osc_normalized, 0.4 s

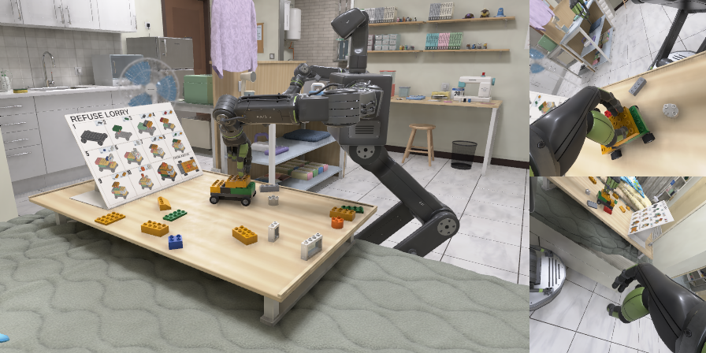R 234 -354 282, 0 0 -100, 64 77 0, 31, tips 15 24 125, 23 70 126, 6 70 125, -10 40 67, -22 39 60. L 423 331 207, 0 1 -100, 18 98 1, 29, tips 15 -25 124, 24 -69 125, 6 -69 126, -10 -40 66, -22 -39 60. Base. Camera 359 1440 529, 0 -96 -29, -100 0 0

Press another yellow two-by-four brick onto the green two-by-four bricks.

[-0.006, -0.002, 0.001, 0.000, 0.000, 0.000, 0.36, 0.000, 0.000, 0.000, 0.000, 0.000, 0.000, 0.000, 0.000, 0.000, 0.000, 0.000, 0.000, 0.000, 0.000, 0.000, -0.005, 0.007, -0.069, 0.000, 0.000, 0.000, 0.40, 0.000, 0.000, 0.000, 0.000, 0.000, 0.000, 0.000, 0.000, 0.000, 0.000, 0.000, 0.000, 0.000, 0.000, 0.000, 0.000, 0.000, 0.000]
